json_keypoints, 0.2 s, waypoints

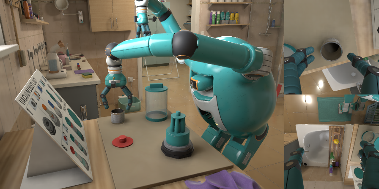R 319 -302 336, 0 0 -100, 0 100 0, 126, tips 0 -75 146, 12 74 147, -12 74 147. L 562 -39 88, 1 -1 -100, 89 -46 1, 78, tips 0 46 145, 12 -49 147, -12 -49 147. Base. Camera 814 835 417, -37 -88 -30, -92 40 -3
{"right": {"points": [319.0, -302.1, 456.1, 319.1, -375.2, 336.1, 319.2, -229.1, 336.1], "thumb": [0.0, -74.9, 145.6], "index": [11.5, 73.6, 146.7], "middle": [-11.5, 73.6, 146.7]}, "left": {"points": [561.6, -38.5, 207.9, 605.9, -61.8, 88.3, 518.8, -16.9, 87.5], "thumb": [0.0, 46.2, 145.4], "index": [11.5, -48.5, 146.7], "middle": [-11.5, -49.2, 146.8]}, "base": [0.0, 0.0, 0.000]}

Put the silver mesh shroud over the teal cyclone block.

{"right": {"points": [319.1, -302.1, 456.1, 319.2, -375.1, 336.1, 319.2, -229.0, 336.1]}, "left": {"points": [562.1, -38.2, 184.0, 605.1, -60.8, 64.4, 520.7, -17.4, 63.5], "thumb": [0.0, 46.6, 145.4], "index": [11.5, -44.6, 146.7], "middle": [-11.5, -44.6, 146.8]}, "base": [-0.2, -0.1, 0.000]}
